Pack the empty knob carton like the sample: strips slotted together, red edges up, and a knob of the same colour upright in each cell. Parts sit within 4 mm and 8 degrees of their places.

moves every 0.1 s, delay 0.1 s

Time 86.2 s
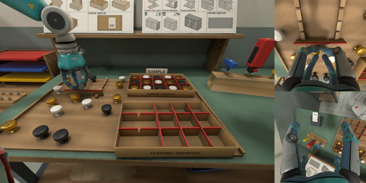C532 R572456302543590498429535561126t500427623i572500623m500572623r428500623e572416235 L443552346500600497573502568017t500515623i515500623m500485623r484500623e390455322 E537532

L500510504499500500500
L499506501
L500505500
L500504501
L500503502
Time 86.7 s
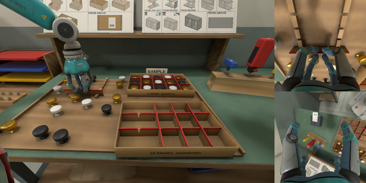C532 R572456302543590498429535561126t500427623i572500623m500572623r428500623e572416235 L443557349500600495573503568017t500515623i515500623m500485623r484500623e394459325 E537532

L499503502
hold
hold
Lt500496500i496500500m500503500r504500500
Lt500495500i495500500m500504500r505500500
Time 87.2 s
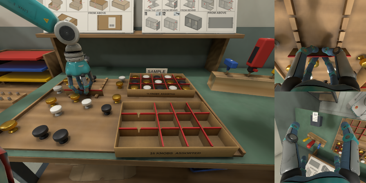C532 R572456302543590498429535561126t500427623i572500623m500572623r428500623e572416235 L443559349500600495573503568017t500515623i515500623m500485623r484500623e394459325 E537532

Lm500504500r505500500
L500499500t500495500i495500500m500505500r505500500
Lt500495500i495500500m500505500r505500500
Lt500497500i495500500m500505500r506500500
Lt500498499i496500498m500503498r504500498
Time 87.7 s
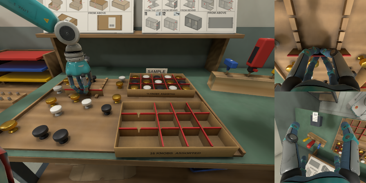C532 R572456302543590498429535561126t500427623i572500623m500572623r428500623e572416235 L443559350500600495573503568006t500509624i510500624m500490624r490500624e394460325 E537532

Lt500495496i492500494m500508494r509500494
Lt500491494i487500491m500513491r513500491
Lr513500492
Lm500512494
Lm500511494
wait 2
